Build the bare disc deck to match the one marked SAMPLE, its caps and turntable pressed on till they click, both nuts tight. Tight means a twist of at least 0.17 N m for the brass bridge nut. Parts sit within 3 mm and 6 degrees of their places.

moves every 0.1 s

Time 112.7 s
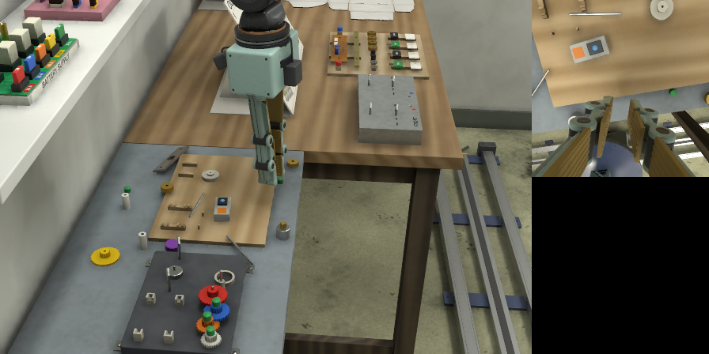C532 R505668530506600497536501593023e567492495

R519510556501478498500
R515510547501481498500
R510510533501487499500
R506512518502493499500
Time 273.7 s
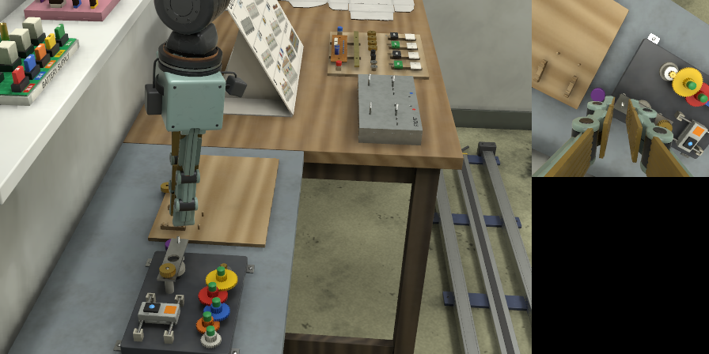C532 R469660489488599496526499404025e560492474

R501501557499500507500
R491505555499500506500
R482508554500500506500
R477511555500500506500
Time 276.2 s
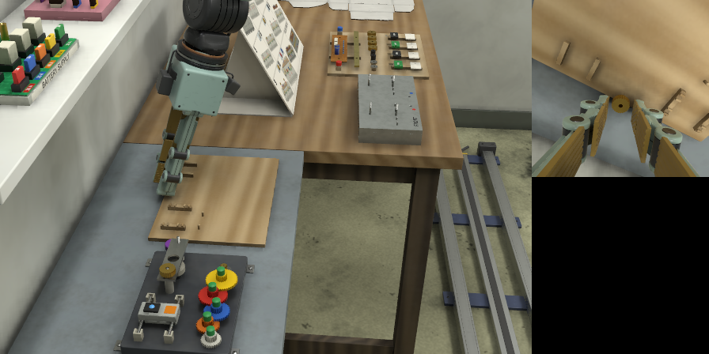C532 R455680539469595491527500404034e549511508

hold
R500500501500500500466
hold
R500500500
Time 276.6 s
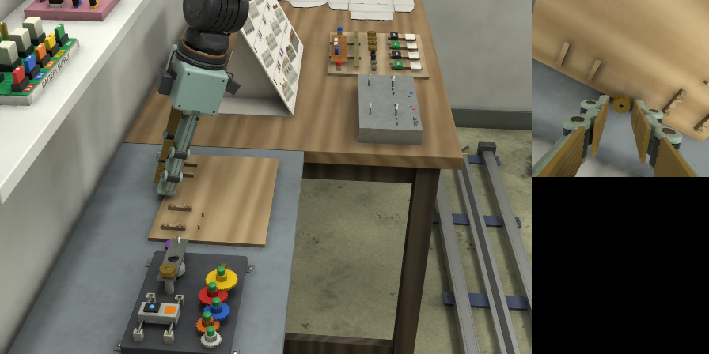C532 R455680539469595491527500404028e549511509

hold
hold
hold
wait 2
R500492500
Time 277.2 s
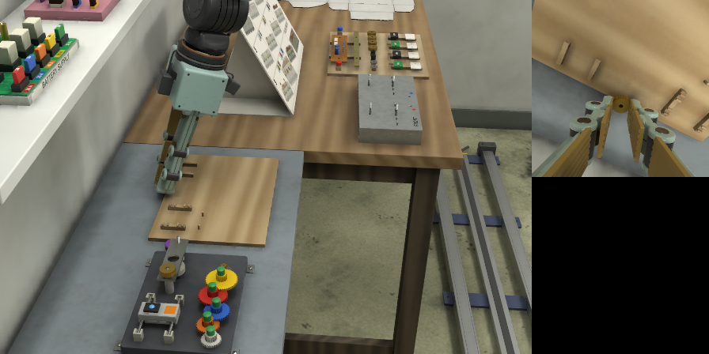C532 R455680539469595491527500404022e549511509

R500483499
R501475496500498500500
R502475489501494499500
R506481473501486498500
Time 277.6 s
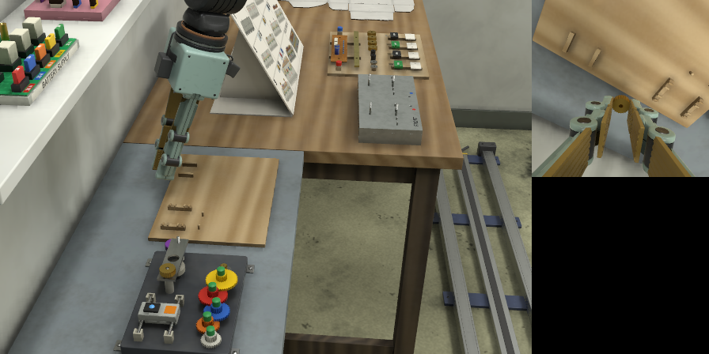C532 R455669535470595490534501406022e554506505

R509488456501479498500
R511492443500474498500
R513491437499470497500
R513490436498469498500
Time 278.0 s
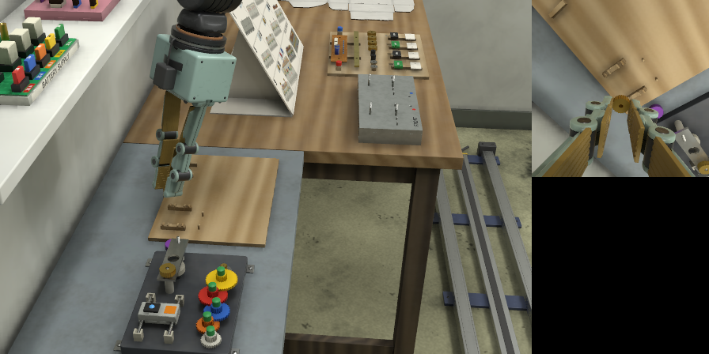C532 R460665511477596482568502426022e555501495

R513491436497469498500
R512491440496470499500
R510493448496474500500
R507499465496483500500
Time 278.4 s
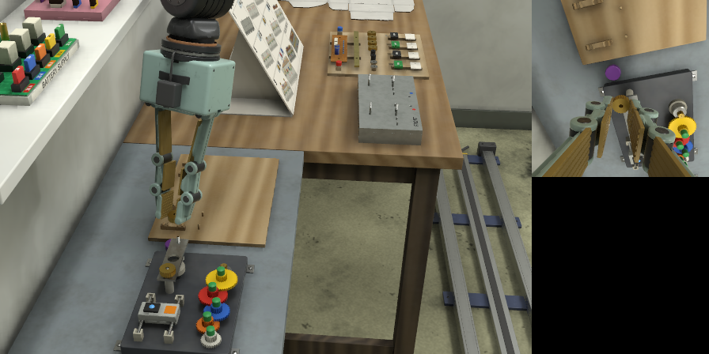C532 R465662487487595473591501458022e556498485

R504503480496491500500
R502507492497496499500
R501507498
hold
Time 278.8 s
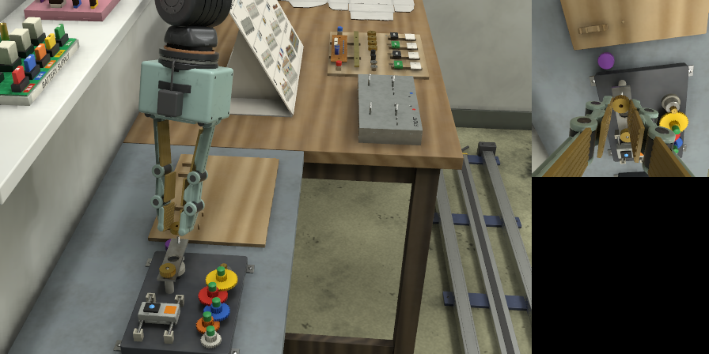C532 R466664484489595470593499463022e553499484

hold
R500500500500500501500
hold
hold
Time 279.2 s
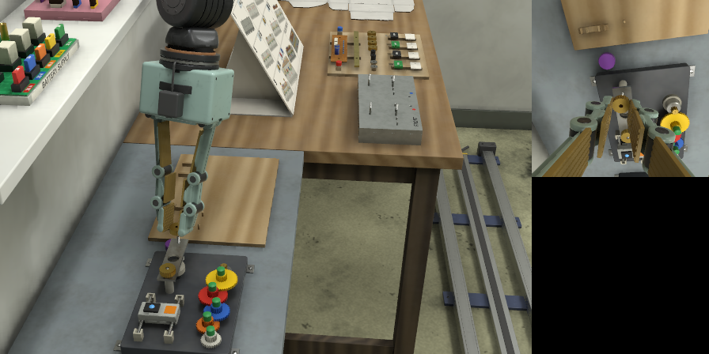C532 R466664484488595470593500463022e553499484

hold
R500502500
R501504500
R501505500
R500505500
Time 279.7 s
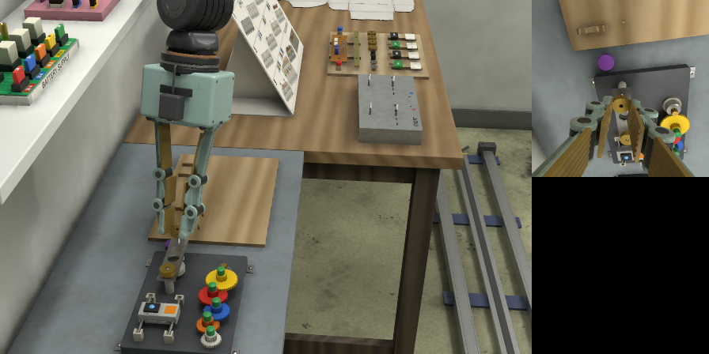C532 R466666484488595470593500464022e553500484

R500505500
R500505500
R500505500
R500505500
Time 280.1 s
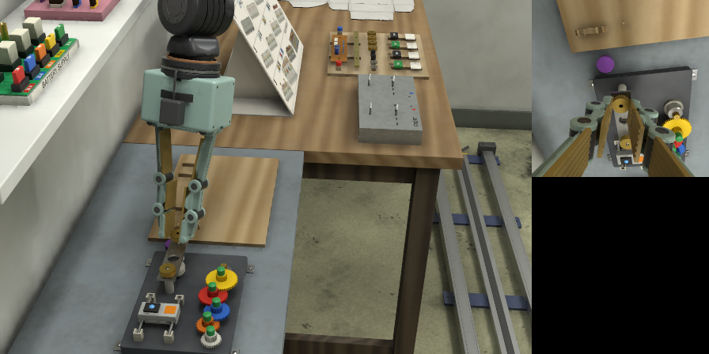C532 R466668484488595470593500463022e552501485

hold
hold
hold
R500500500500500499510
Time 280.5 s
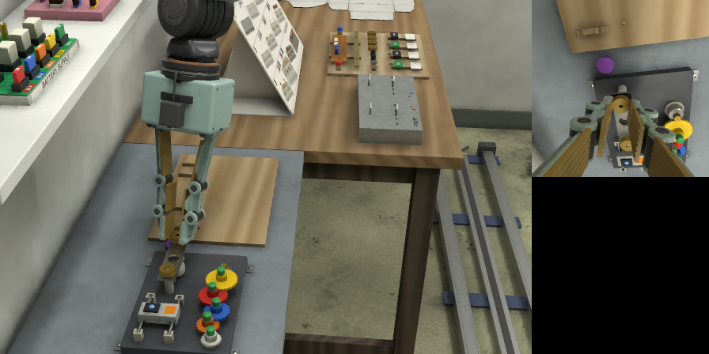C532 R466668484488595470593500463022e551501485

hold
R501500500500500500500
hold
hold
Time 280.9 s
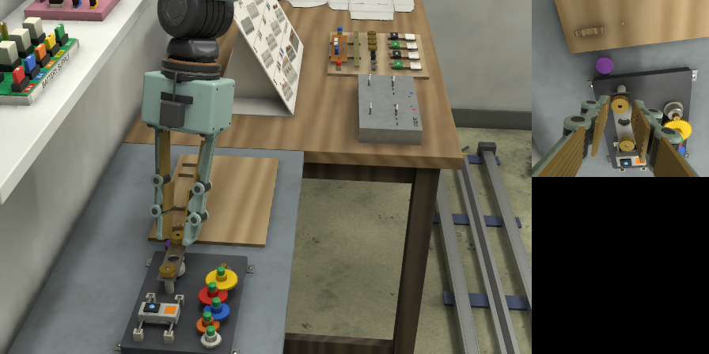C532 R466668484488595470593500463032e551501485

R499500500
R499500500501499500500
R500500500503498500500
R501500500507496499500
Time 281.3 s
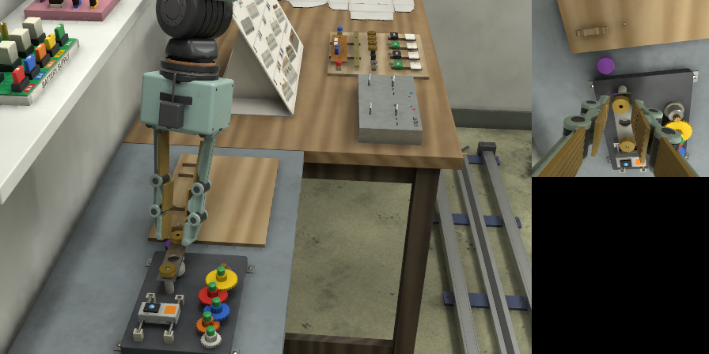C532 R466669484489595471594500465032e551501484

R501501499513493498500
R500501499517490497500
R499500499519489496500
R499500500516491497500
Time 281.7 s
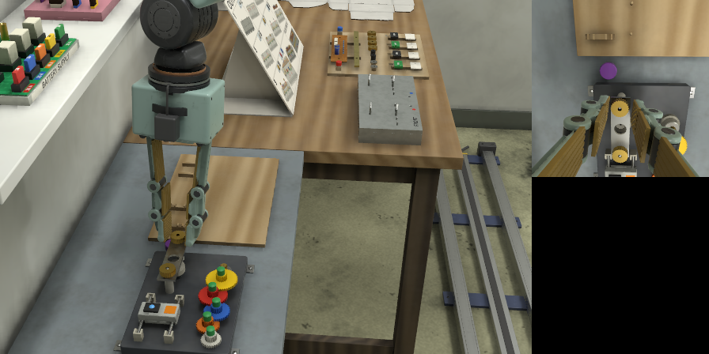C532 R466669484495599490597503478032e550500475

R499500499511494498500
R500500500506497499500
hold
hold
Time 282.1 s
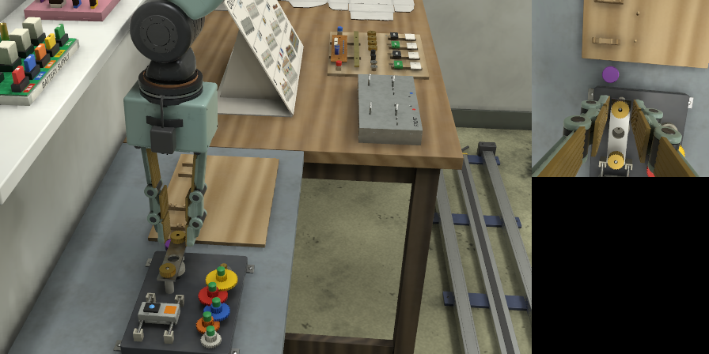C532 R466669484497600500599503484032e549499470

hold
R500500500501490499500
R500500500501478499500
R500500500501468500500
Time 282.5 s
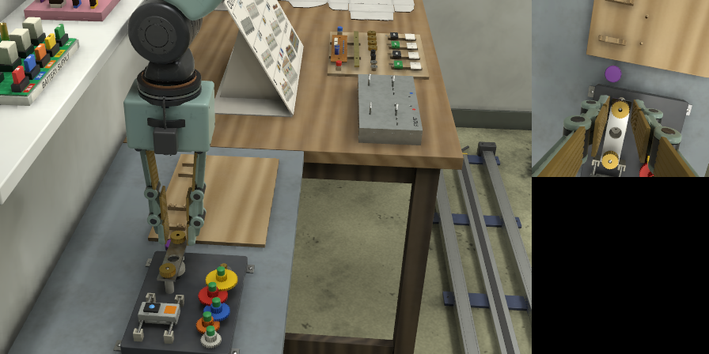C532 R466669484498600501600502499032e549500470

R500500501501462500500
R500500500501460500500
R500500500501460500500
R500499500501459500500
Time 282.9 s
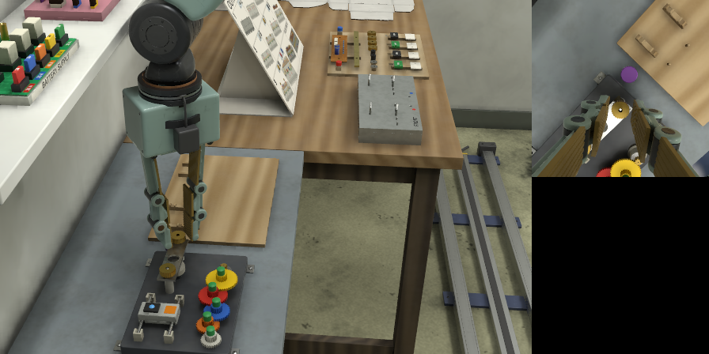C532 R466669484497600501587502549032e549500470

R500500500501459500500
R500501500501460500500
R500500500501460500500
R500500500501459499500
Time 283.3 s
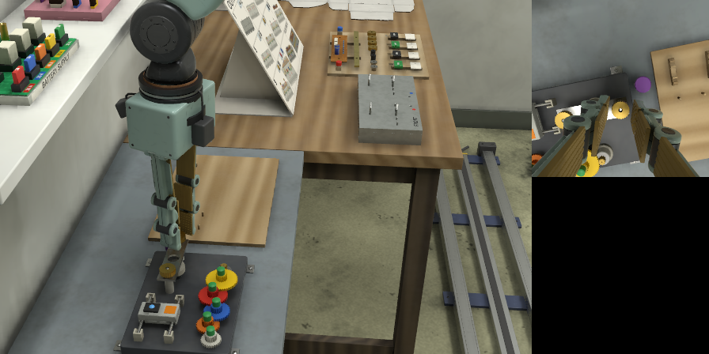C532 R466669484497600500543501590032e549500470

R500500500501459499500
R500500500501460500500
R500500500501460500500
R500500500501460500500
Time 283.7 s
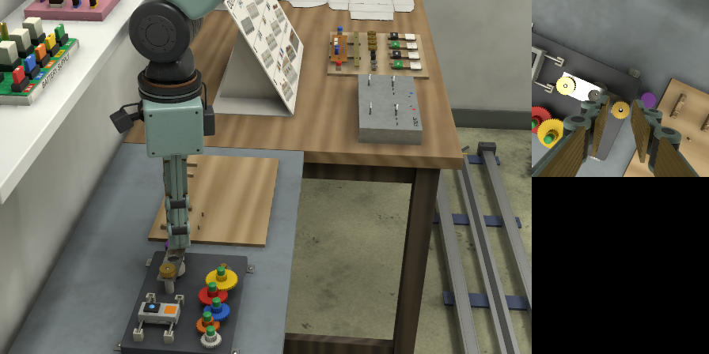C532 R466669484497600500475499597032e549500470

R500500500501459500500
R500499500501459500500
R500500500501459500500
R500501500501460500500
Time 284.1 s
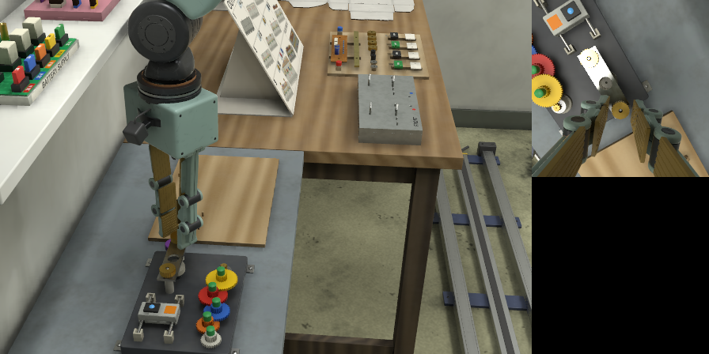C532 R466669484498600500424498564032e549500470

R500500500501460500500
R500500500501460500500
R500500500501460500500
R500500500501459500500
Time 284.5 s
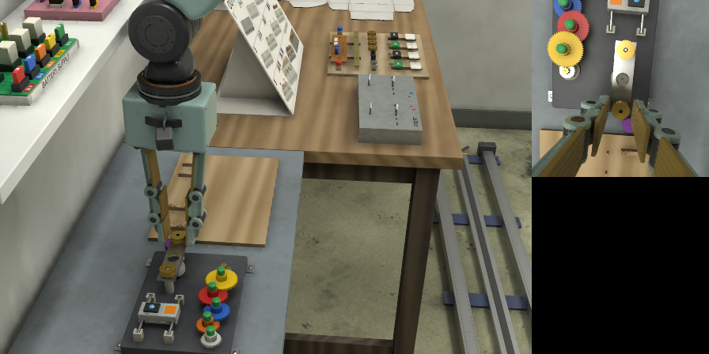C532 R466669484498600500400498509032e549500470

R500500500501459500500
R500500500501460500500
R500500500501460500500
R500500500501460500500
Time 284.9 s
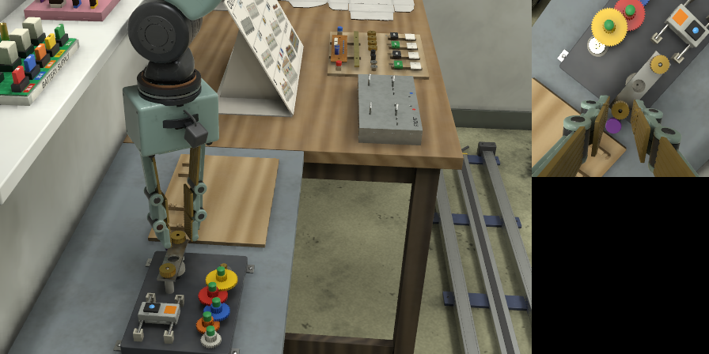C532 R466669484498600500414498449032e549500470

R500500500501461500500
R500500500501466500500
R500500500501475500480
R500500500500496500500
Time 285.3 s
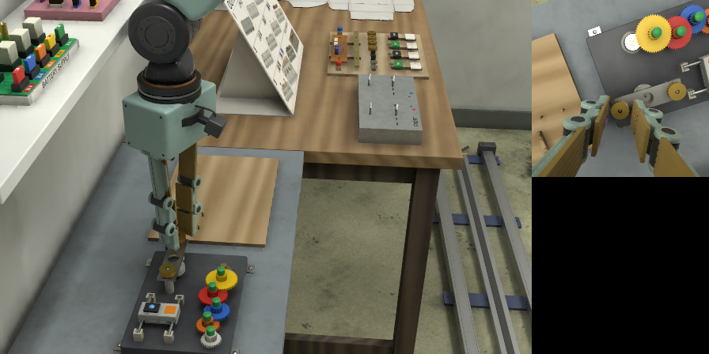C532 R466669484498600500449499414032e549500470

R500500500499517500500
R500500500499531500500
R500500500499539500500
R500500500499542500500
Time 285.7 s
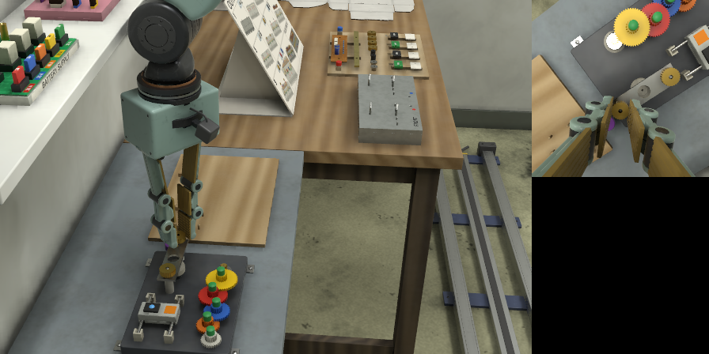C532 R466669484498600500425498434022e549500470

R500500500499542500500
R500500500499541501500
R500500500499541501500
R500499500498541500500
